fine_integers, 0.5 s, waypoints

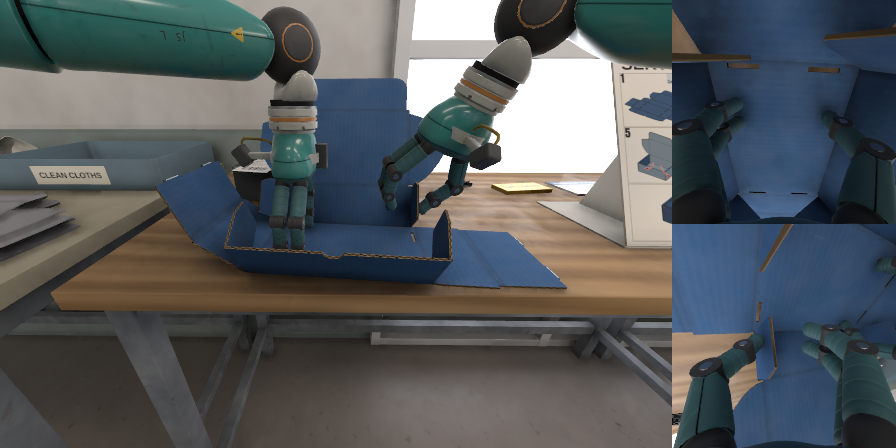R 552 -116 64, 26 35 -90, -18 93 31, 42, tips 0 -31 146, 12 28 146, -12 28 146. L 535 46 18, -1 0 -100, 99 -13 -1, 86, tips 0 51 145, 12 -52 146, -12 -52 146. Base. Head -1 26. Camera 191 -2 200, 90 -1 -43, -2 -100 0
55217,-11579,6439,-1942,28022,4888,4159,0,-3055,14577,1151,2813,14637,-1151,2814,14638,53463,4557,1849,-23554,-20759,84,8646,0,5119,14535,1151,-5240,14612,-1152,-5234,14618,0,0,0,-165,4515

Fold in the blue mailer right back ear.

57379,-6927,4231,-1046,27652,2383,3865,0,-2759,14478,1151,2847,14619,-1152,2848,14620,53333,4661,462,-23542,-20787,17,8321,0,5086,14595,1152,-4962,14702,-1151,-4916,14710,-3,-3,0,-160,4514
